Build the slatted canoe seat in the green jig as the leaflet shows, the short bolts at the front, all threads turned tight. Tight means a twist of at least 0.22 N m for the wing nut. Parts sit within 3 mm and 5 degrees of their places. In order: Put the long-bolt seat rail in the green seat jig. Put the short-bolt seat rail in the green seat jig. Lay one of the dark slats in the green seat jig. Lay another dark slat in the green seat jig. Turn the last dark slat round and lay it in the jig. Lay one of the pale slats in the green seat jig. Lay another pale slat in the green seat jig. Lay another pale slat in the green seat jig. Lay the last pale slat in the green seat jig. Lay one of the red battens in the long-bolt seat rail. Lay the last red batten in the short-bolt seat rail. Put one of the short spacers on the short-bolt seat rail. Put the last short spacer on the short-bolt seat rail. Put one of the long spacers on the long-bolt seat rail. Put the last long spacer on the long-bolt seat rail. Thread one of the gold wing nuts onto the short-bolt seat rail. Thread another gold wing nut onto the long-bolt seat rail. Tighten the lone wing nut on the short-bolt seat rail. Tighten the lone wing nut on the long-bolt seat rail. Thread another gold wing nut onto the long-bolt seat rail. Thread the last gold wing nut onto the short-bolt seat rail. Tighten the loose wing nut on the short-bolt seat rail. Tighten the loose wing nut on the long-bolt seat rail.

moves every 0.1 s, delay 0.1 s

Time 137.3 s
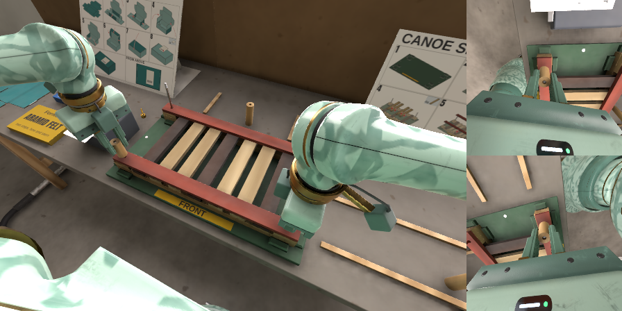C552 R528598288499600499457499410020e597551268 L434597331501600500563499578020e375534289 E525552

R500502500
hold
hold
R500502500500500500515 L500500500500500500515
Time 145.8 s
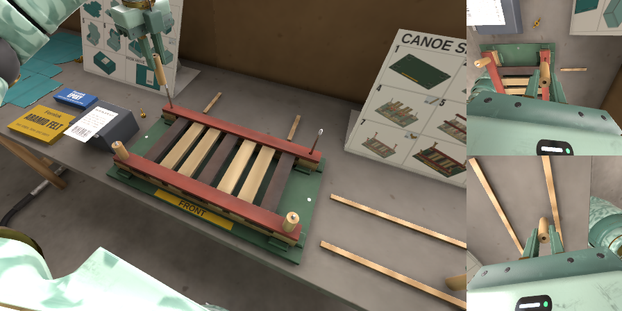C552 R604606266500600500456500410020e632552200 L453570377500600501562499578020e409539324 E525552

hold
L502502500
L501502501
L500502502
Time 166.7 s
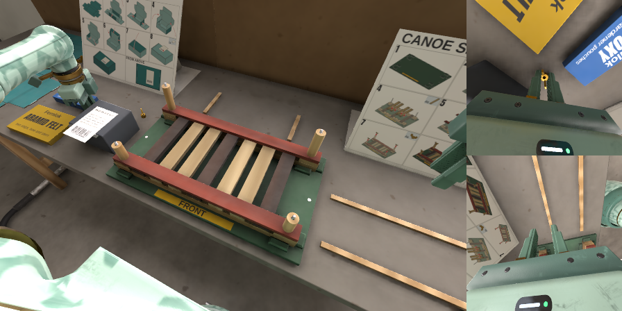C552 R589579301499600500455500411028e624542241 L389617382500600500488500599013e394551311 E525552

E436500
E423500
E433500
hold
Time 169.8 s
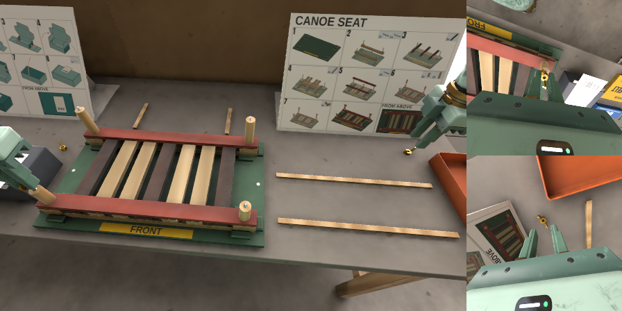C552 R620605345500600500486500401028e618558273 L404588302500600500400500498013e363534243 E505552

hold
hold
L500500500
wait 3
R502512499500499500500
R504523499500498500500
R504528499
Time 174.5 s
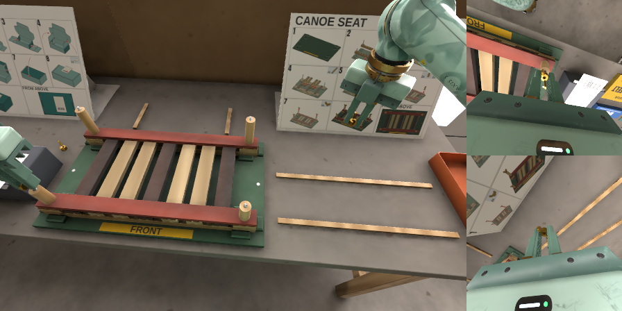C552 R567588344500600500581500442013e605555286 L404589302500600500400500498013e363534243 E505552

R429488499500466500500e458486525
R428489499500467500500e454486522
R429490499500468501500
R431492499500469501500
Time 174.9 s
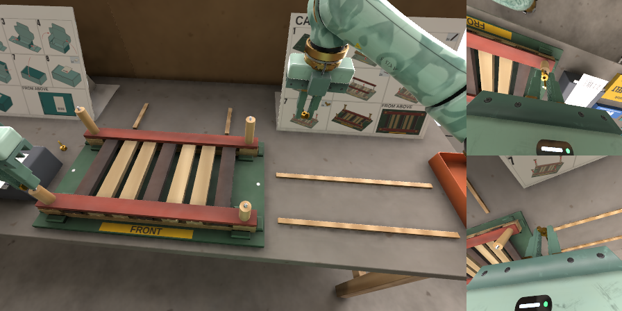C552 R537583344501600500599499489013e587550297 L404589302500600500400500498013e363534243 E505552

R445494500501475501500e456493510
R461496500501481501500
R480500500501490501500
R493504500
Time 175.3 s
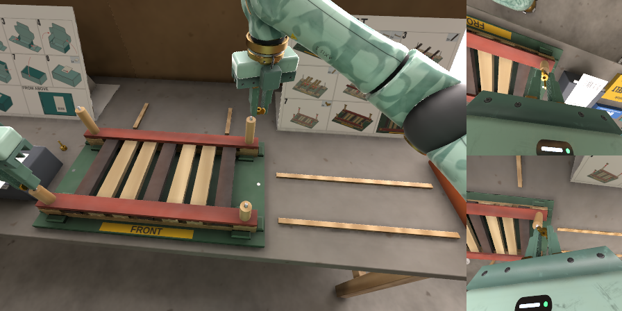C552 R514580344501600500596500527013e568547301 L404589302500600500400500498013e363534243 E505552

R500504500
R501501499500500500500
hold
hold
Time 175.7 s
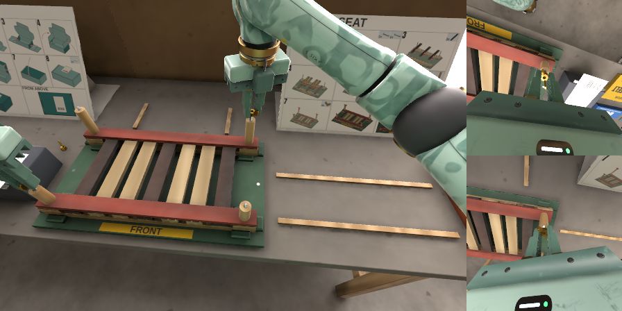C552 R512582344500600500596500529013e566548301 L404588302500600500400500498013e363534243 E505552

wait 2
R499501499 L499500500
R499502497 L499501500
R499503497 L499503499
R500503499 L500503499
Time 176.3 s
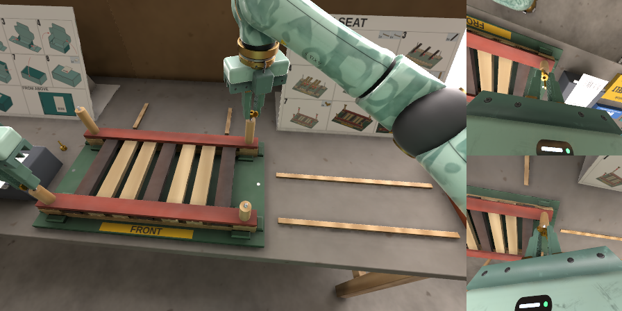C552 R512582343500600500596500529013e566548301 L404589302500600500400500498013e363534243 E505552

R500504500 L500503500
R500505500 L500504500
R500504499 L500504499
R500504499 L500503499
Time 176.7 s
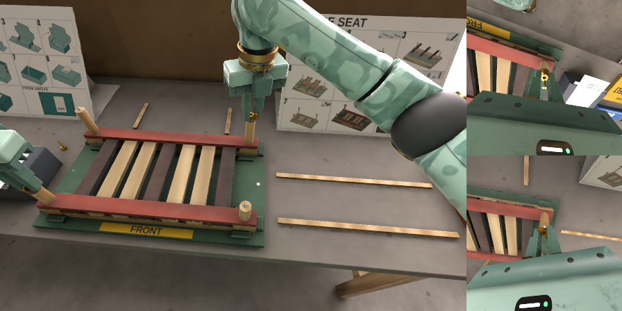C552 R511584343500600501596500529013e566550301 L404591302500600500400500498013e363534243 E505552

hold
R500503499
R500502499
L500500500
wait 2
R500501499499500500500
hold
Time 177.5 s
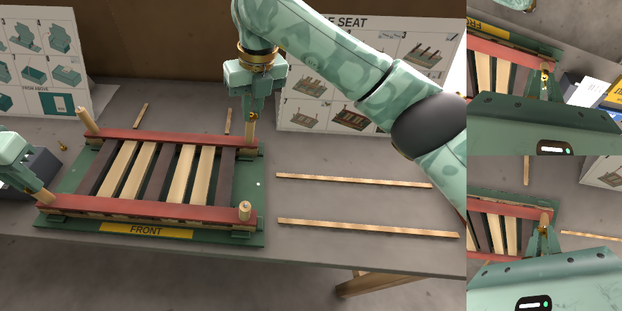C552 R511584343500600501596500529013e566550301 L404591302500600500400500498013e363534243 E505552

R501502499499500500500
hold
R501501500
R501501501499500500500
hold
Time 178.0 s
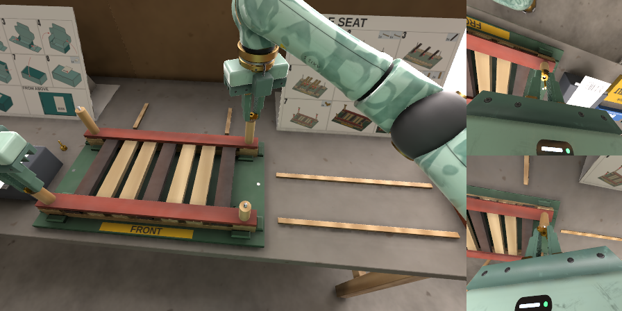C552 R512584343500600500596500529013e566549301 L404591302500600500400500498013e363534243 E505552

R500502501
R499502501
R498501500
R499501499
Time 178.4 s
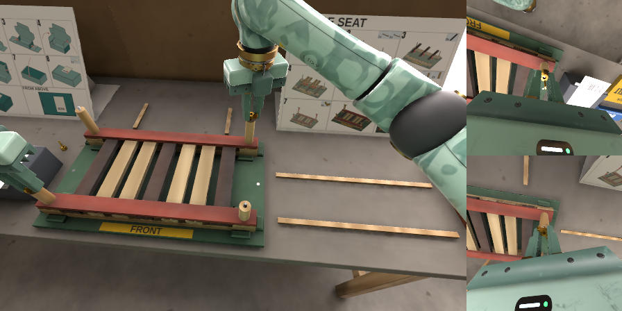C552 R511584344500600499596500529013e566549301 L404591302500600500400500498013e363534243 E505552

R500501497
hold
R501501498
hold
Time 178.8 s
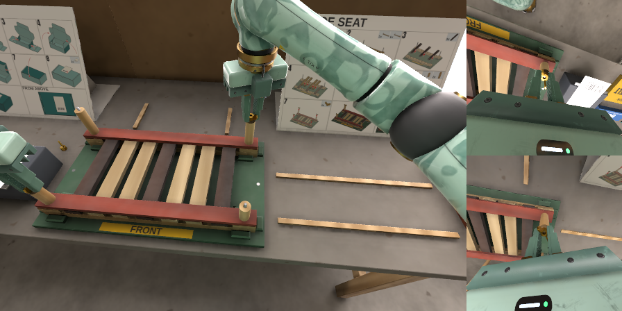C552 R511584343500600499596500529013e566550301 L404591302500600500400500498013e363534243 E505552

R500501500
R500501501
hold
hold
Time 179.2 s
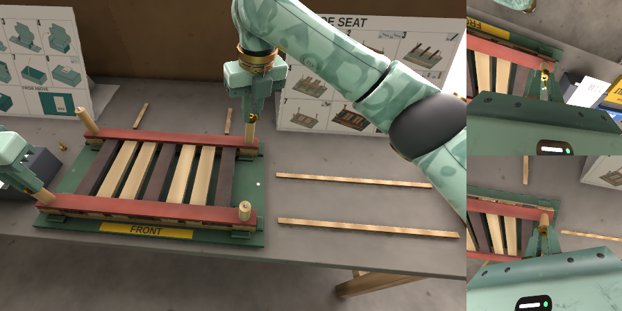C552 R511585343500600499596500529013e566550301 L404591302500600500400500498013e363534243 E505552

hold
R500500499500525500500 L500500500500525500500
R500500499500549500500 L500500500500550500500
R500500499500561500500 L500500500500561500500
R500500499499562500500 L500500500500561499500
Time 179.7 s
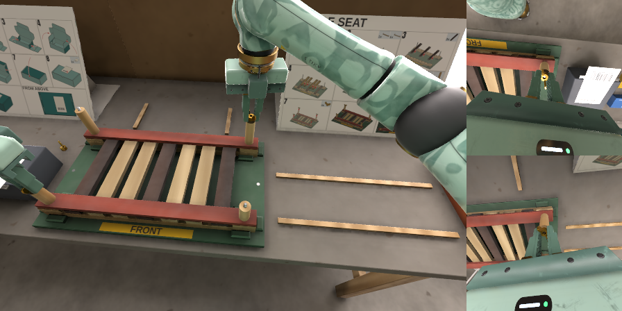C552 R511585343500600500600500496013e567547301 L404591302500600500405500532013e363534243 E505552

R500500499499561500500e504487501 L500500500500562499500
R500501500499561500500 L500500500500562499500
R500501500499562500500 L500500499500562499500
R500501500499562500500 L500500499500562499500
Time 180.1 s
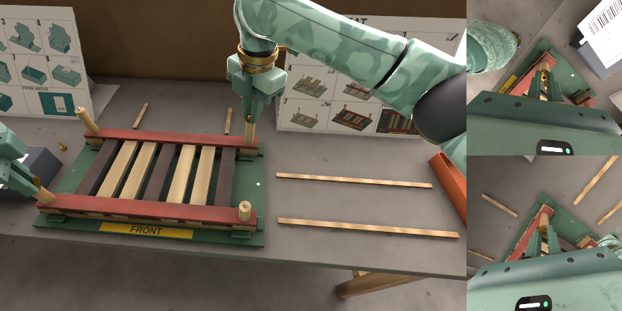C552 R511585344499600500560501420013e570541302 L404592302500600500465500594013e363534243 E505552

R500501499499562500500 L500500499500562500500
R500501499499561500500 L500500499500561500500
R500501499499561500500 L500500499499561499500
R500501498499561500500 L500500499499562499500
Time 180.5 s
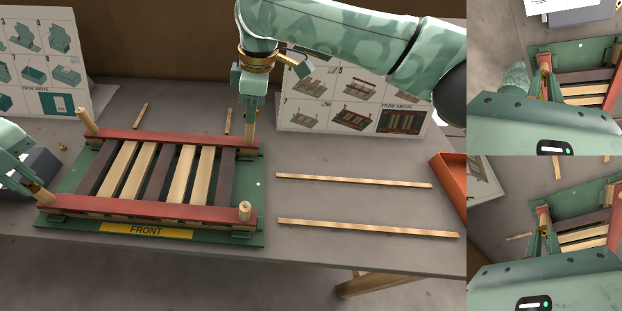C552 R511585344499600501474501403013e571534302 L404592302500600500551500586013e363534243 E505552

R500501498499562500500 L500500499500562499500
R500501498499562500500 L500500499500562499500
R500501498499561500500 L500500499500562500500
R500501498499553500533 L500500499500554500533
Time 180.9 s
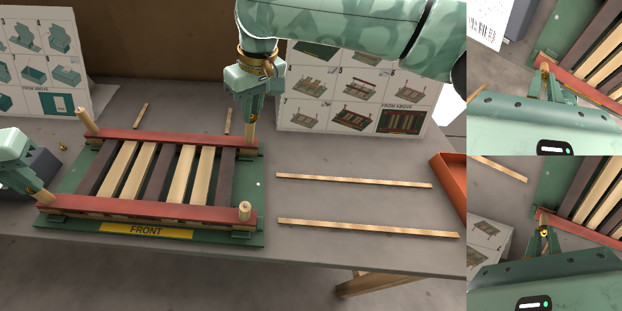C552 R512585344500600502408501460013e570526301 L404592302500600500599500514013e363534243 E505552

R500501498499512500500 L500500499500512500500
R500500499499467500500 L500500500500466500500
R500498500500443500500 L501498500500443500500
R500496500501438500500 L501496500500439500500
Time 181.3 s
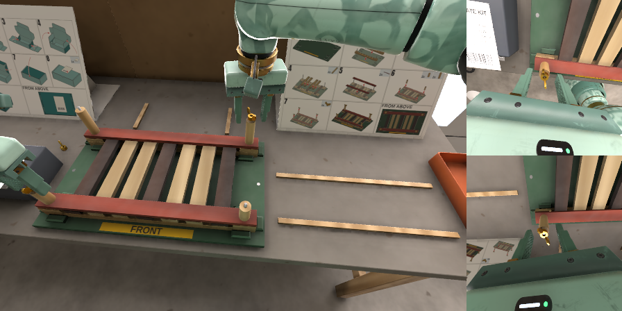C552 R512585344500600501402500480046e570525301 L404592302499600500600501493046e363534243 E505552

R500496499501438500500 L500496500500438501500
R500498500501438500500 L500498500500438501500
R500500500500438500500e500511500 L501500500500438501500e500503500
R500500500500438500500e497517501 L500500500500438501500
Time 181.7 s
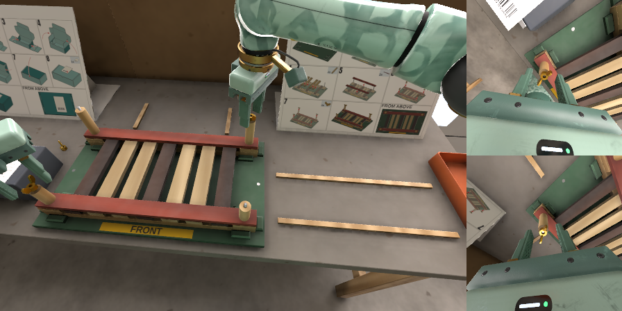C552 R511584344499600501455500411046e571532301 L404591302500600499568501573046e363534243 E505552

R499499499501438500500 L500499500501438501500
R500500499501439500500 L500500499500438501500
R500499499501439500500 L500500499500438500500
R500500499501438500500 L500500500500438500500
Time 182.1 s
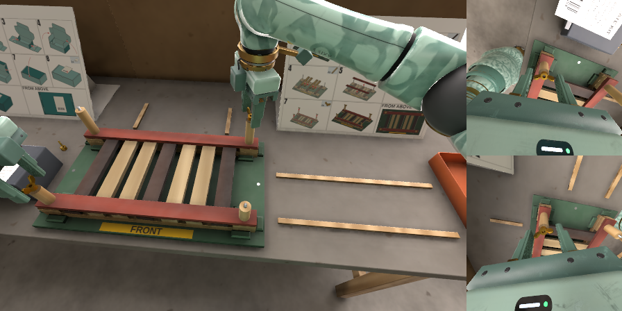C552 R511584343499600500542500409046e570539302 L404591302500600500485500599046e363534243 E505552

R501500500501438500500 L500500500500438501500
R501500500501447500460 L500499500500447501460
R500500500501488500460 L500499499500488500460
R499500499500533500460 L500499499500533499461
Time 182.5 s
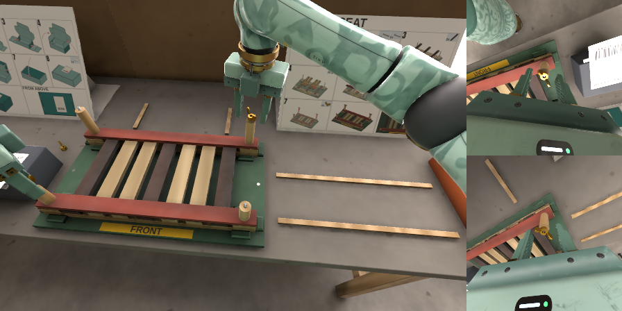C552 R512584343499600499596501472042e568545301 L404591302500600500415500553039e363534243 E505552

R500500499499557500493 L500500499500557499500
R500500499499562500493e504485501 L500500500500562500500
R500500499499562500493 L500500500500562500500
R500500499499562500500 L500500499500562499500
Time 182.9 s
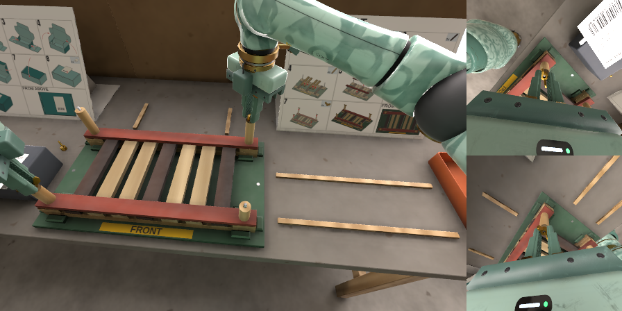C552 R511584344498600500560501420013e570540302 L404591302500600500464500593013e363534243 E505552

R500500499499562500500 L500500499500562499500
R500500499499562500500 L500500499500562499500
R501500499498562500500 L500500499500562499500
R501500499498562500500 L500500499500562499500
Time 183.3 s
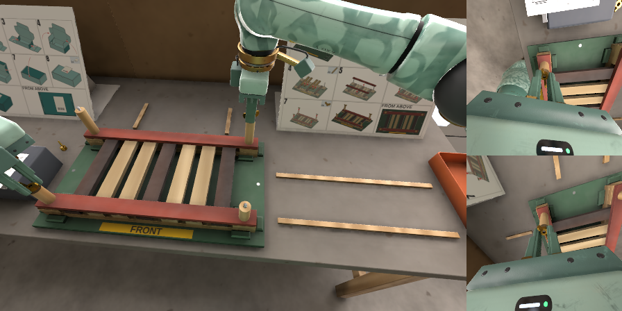C552 R511584344499600502475501403013e571533301 L404591302500600500551500586013e363534243 E505552

R501500499499562500500 L500500499500562500500
R501500498499562500500 L500500499500562500500
R501500498499562500500e499490498 L500500499500562499500e500504500
R500500498499553500533e496486498 L500500499500554499533
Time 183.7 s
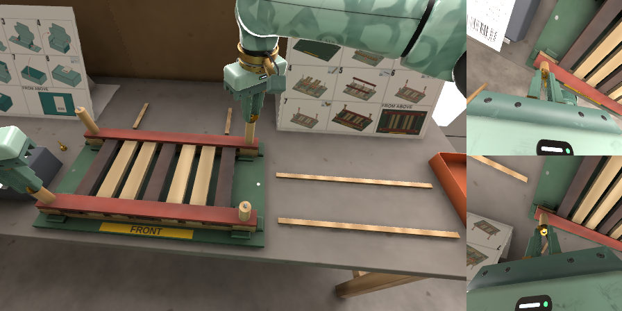C552 R512584344499600502408500460013e571525301 L404591302499600500599501514013e363534243 E505552

R500500498499511500500 L500500499500512500500
R500499499500467500500 L500499499500467500500
R500500500500443500500 L501499500500443500500
R500500500500438500500 L501499500500438501500
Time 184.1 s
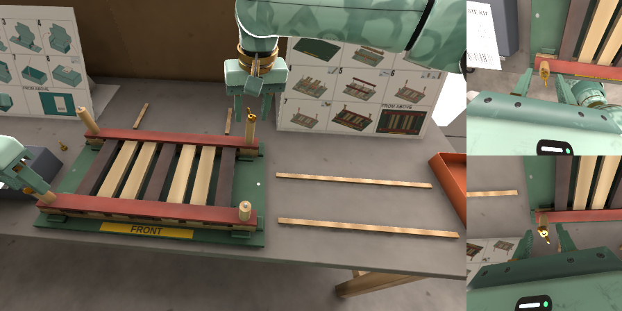C552 R512584344499600502402500480046e570524301 L404591302500600500600500492046e363534243 E505552

R500499499501438499500 L500500500500438501500
R500499500501438500500 L500500500500438501500
R500499500501438500500 L500499500500438500500
R500500500501439500500 L501499500500438500500
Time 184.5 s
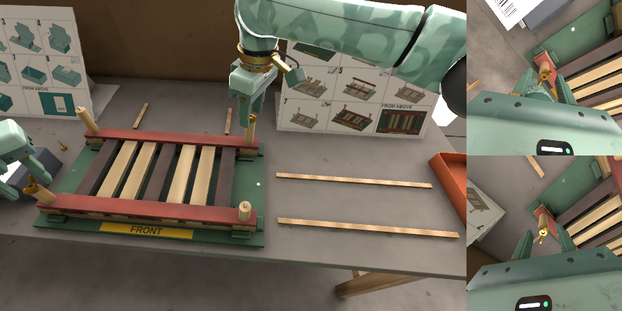C552 R511584344499600501455500411046e571532302 L404591302500600500568500573046e363534243 E505552

R500500499501439500500 L500499500500438501500
R500500499501438500500 L500500499500438501500
R500500499501438499500 L500500500500438501500
R500499499501439499500 L500500500500439501500
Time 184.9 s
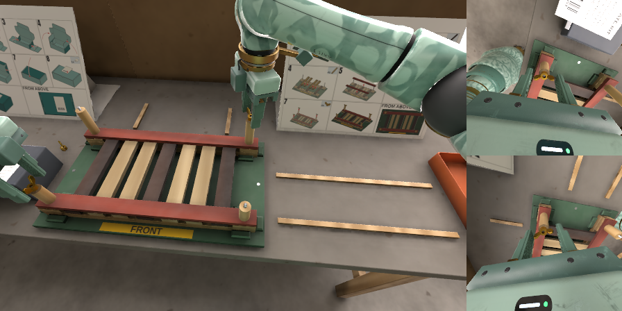C552 R511584344498600500542501409046e570540302 L404591302500600500485500599046e363534243 E505552

R500499500501439500500 L500500500500438501500
R501500500501447500460 L500500499500446500460
R501500499500488500460 L500499499501488500460
R500500499500533500460 L500499499500533500461
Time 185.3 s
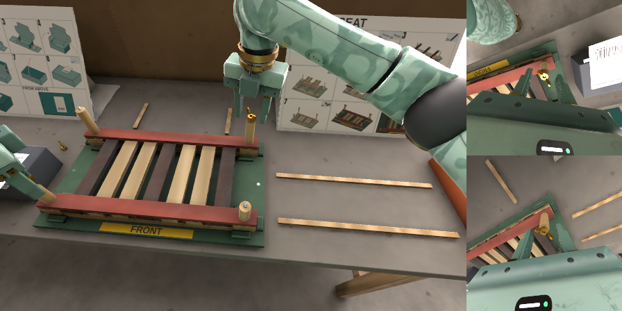C552 R511584344499600499596501472042e568545301 L404591302500600500415500553039e363534243 E505552

R500500500499557500493 L500499499500557499500
R500500499499562500493e504486501 L500499500500562499500
R500500499499562500493 L500499500500562500500
R500500499499562500500 L500499499500562500500
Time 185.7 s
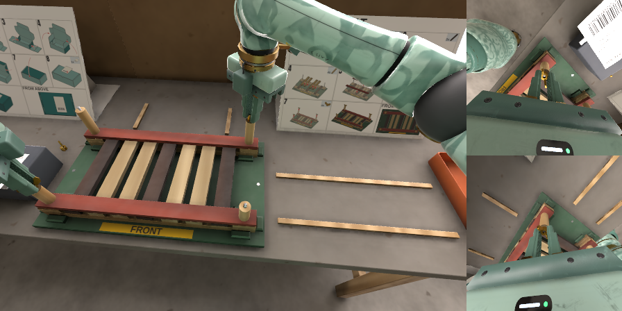C552 R511584344498600500560501420013e570541302 L404591302500600500464500593013e363533243 E505552

R500500499499562500500 L500499499500562499500
R500500499499562500500 L500499499500562499500
R500500499499562500500 L500499499500562499500
R500500498499562500500 L500499499500562500500
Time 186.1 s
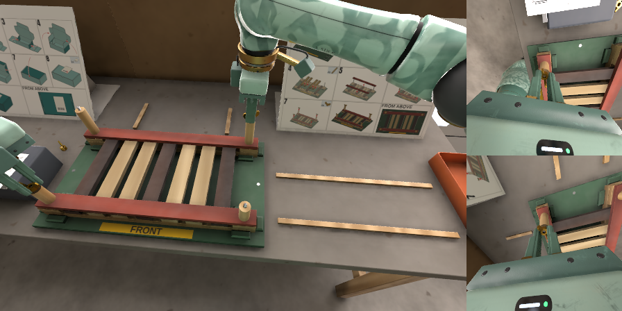C552 R511584344499600501475501403013e571533301 L404591302500600500551500586013e363533243 E505552

R500500498499561500500e499490499 L500499499500562500500e500504500
R500500498499561500500e496484499 L500499499500562499500
R500500498499562501500 L500499499499562499500
R500501498499558501500 L500499499499558499500
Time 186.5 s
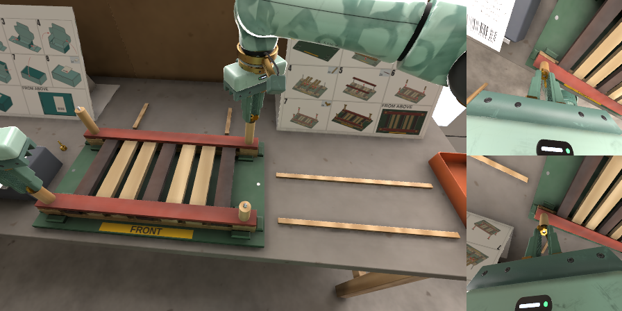C552 R511584344500600502409501459013e570527301 L404591302500600500599500514013e363534243 E505552

R500501498499537500500 L500499499500537500500
R500501498499514500500 L500499499500514500500
hold
hold
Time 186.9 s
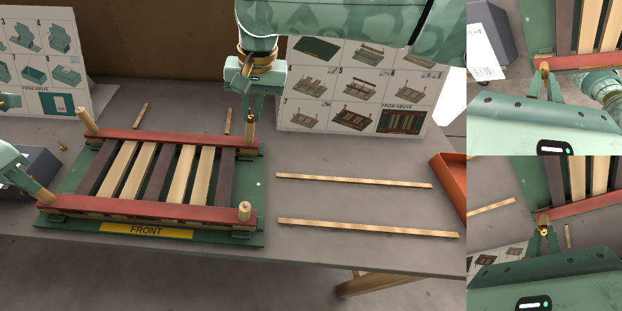C552 R512584344500600502401500514013e569521300 L404591302499600500592501460013e363534243 E505552

hold
hold
hold
L500498499
hold
hold
R500499499500500500500
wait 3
R500500499500474500533 L500499499500476500533
R500500499500449500500 L500499499500451500500
R500500499500438500500 L501499499500439500500
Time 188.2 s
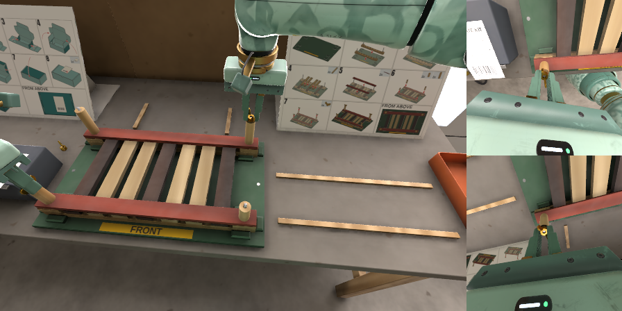C552 R512584344500600502400500502024e570523300 L404591302499600500596500471020e363534243 E505552

R500500500500438500500 L501499499500438501500
R500500500501439500500 L501500499500438501500
R500500500501439500500 L501500500500438501500
R500499499501438500500 L500500500500438501500
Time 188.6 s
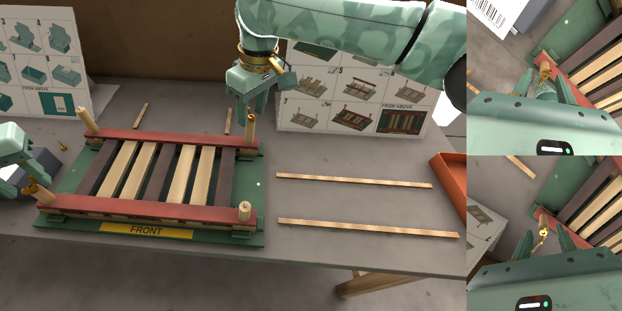C552 R511584344499600501436500423046e571531301 L404591302500600499583500556046e363534243 E505552

R500499499501438500500 L500499500500438501500
R500499499501439500500 L500499500501438501500
R500500500501439499500 L500500500501439501500
R500500500501438499500 L500500499500439500500
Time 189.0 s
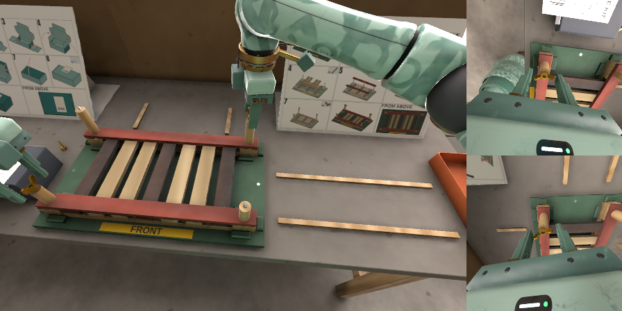C552 R511584343498600500521500402046e571538302 L404591302500600500507500600046e363534243 E505552

R500500499501438500500 L500499500500438500500
R500499499501439500500 L500499500500438501500
R501500499501447500460 L500500500500446501460
R500500500500488500460 L500500499500488500460
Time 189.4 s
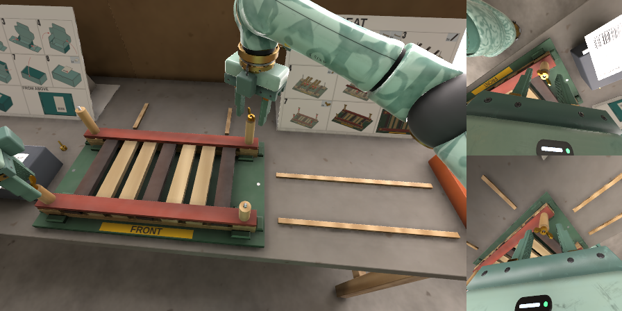C552 R511584343499600499589501455046e569544301 L404591302500600500426500568046e363533243 E505552

R499500499500533500471 L500499499500533499460
R500499499499558500500 L500499499500557499486
R500499499499562500500e504486501 L500499499500562499500
R500500500499562500500 L500499499500562500500
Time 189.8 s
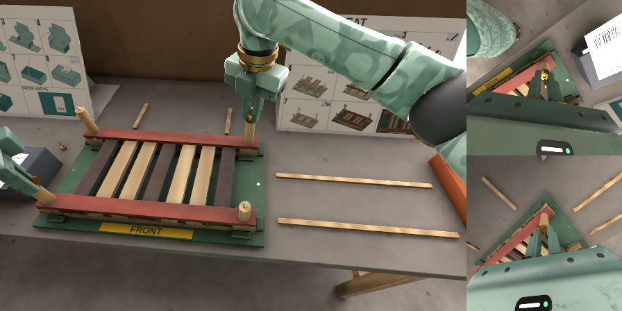C552 R511584343499600500576501435013e569542301 L404591302500600500444500583013e363533243 E505552

R500500499499562500500 L500499499500562500500
R500500499499562500500 L500499499500562500500
R500500499499562500500 L500499499500562499500
R500500498499562500500 L500499499499562499500
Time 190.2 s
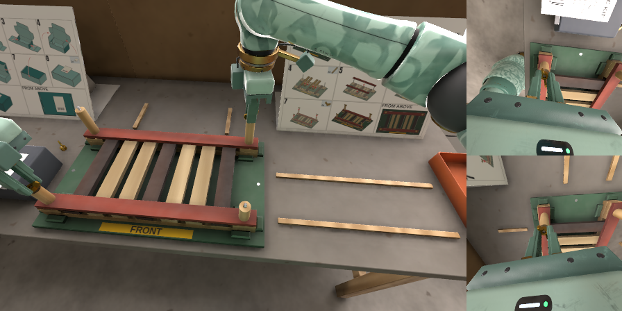C552 R511584344498600501497501400013e571536302 L404591302500600500530500595013e363533243 E505552

R500500498499561500500 L500499499500562499500
R501500498499561500500 L500499498500562499500e499503500
R501500498498562500500 L500499499500562500500
R500500498498562500500 L500499499500562500500
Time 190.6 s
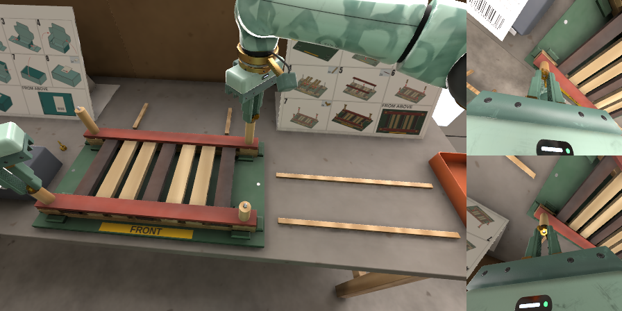C552 R511584344499600502420501440013e571528301 L404590302500600500593500536013e363533243 E505552

R500500498499553500533 L500499499500554499533
R500500498500512500500 L500499499500512499500
R500500499500467500500 L500499499500467500500
R500499500500443500500 L501500499500443501500
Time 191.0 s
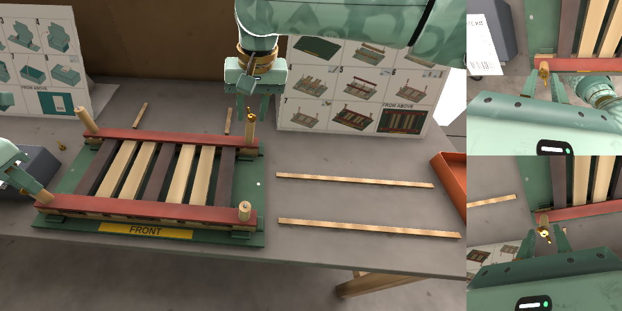C552 R511584343500600502400500498047e570522300 L404590301500600500597500475042e363533242 E505552

R500499500501438500500 L501500500500438501500
R500499500501438500500 L500500500500438500500
R500500500501438500500 L500499500500438500500
R500500500501438500500 L500499500500438501500
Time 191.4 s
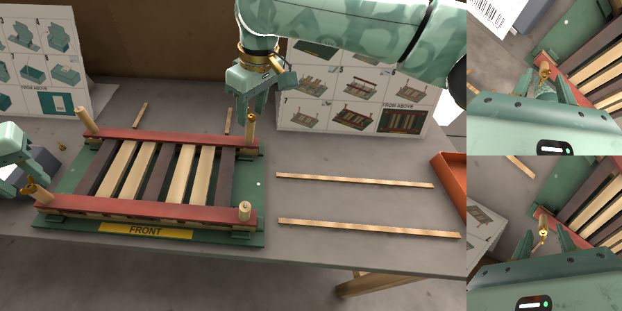C552 R511584343499600501436500423046e571530301 L404590301500600500583500556046e363533242 E505552

R501500499501438499500 L500500500500438501500
R500499499501439499500 L500500499500438501500
R500499499501439500500 L500500499500438501500
R500500499501438500500e499510499 L500499500500438501500e500503500
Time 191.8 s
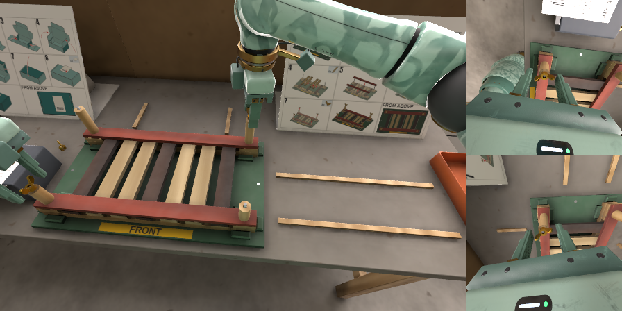C552 R511584343499600500521501402046e570537302 L404590302500600500507500600046e363532242 E505552

R500500499501438500500e495517498 L500499500500438501500
R500499499501439500500 L500499500501439501500
R501500500500447499460 L500501499500447500460
R501500500500488499460 L500500500500488500460
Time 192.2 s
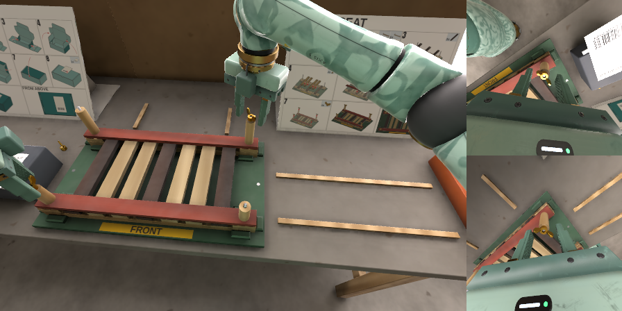C552 R511584343498600499589501455046e569545301 L404591302500600500427500568046e363533243 E505552

R499500500500533500460 L500499500500533500474
R500499500500557500484 L501499499500557499500
R500499499500562500500 L501499499500562499500
R500500499500563500500 L501499499500562499500
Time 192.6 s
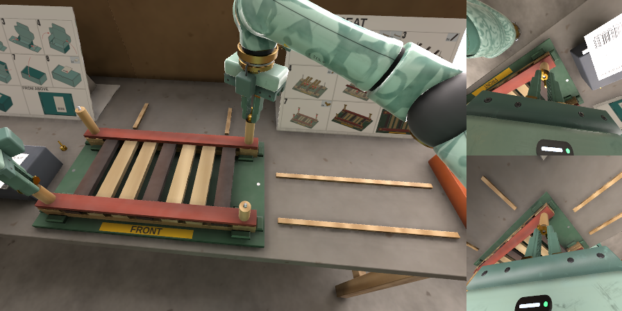C552 R511585344499600500577501436013e569542302 L404591302500600500444500583013e363533243 E505552

R501500499499562500500 L501499499500562499500
R501500499499562500500 L501499499500562499500
R501500499499562500500 L501499499500562499500
R501500499499562500500 L501499498500562499500
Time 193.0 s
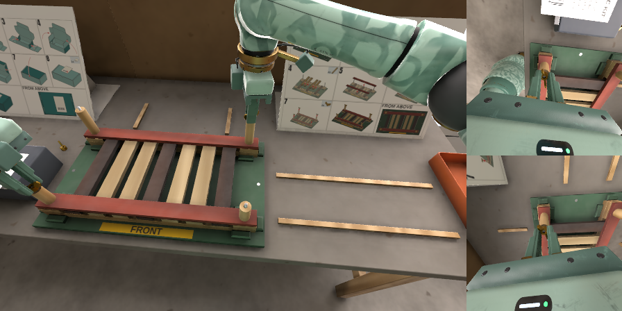C552 R511584344499600501497501400013e571535301 L404591302500600500530500595013e363533243 E505552

R501500498499562500500 L501499498499562499500
R501500498499561500500 L500499498499562500500
R501500498499562500500 L500499498499562499500e499503500
R501500498499562500500 L500499498500562499500
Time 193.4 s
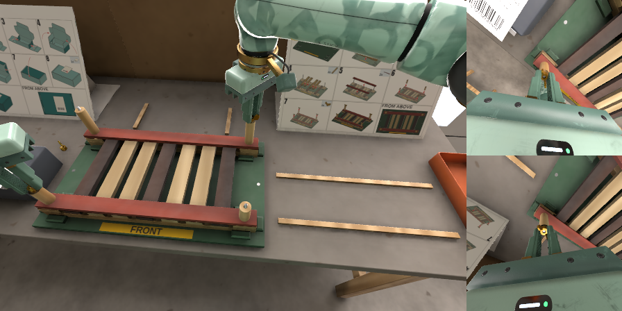C552 R511584344499600502420501440013e571527301 L404591302499600500594501535013e363533243 E505552

R501500497499553500533 L500499498500554499533
R500500497499512500500 L500499499500512500500
R500499499500467500500 L500499499500467501500
R500500500500443500500 L500500500500443501500
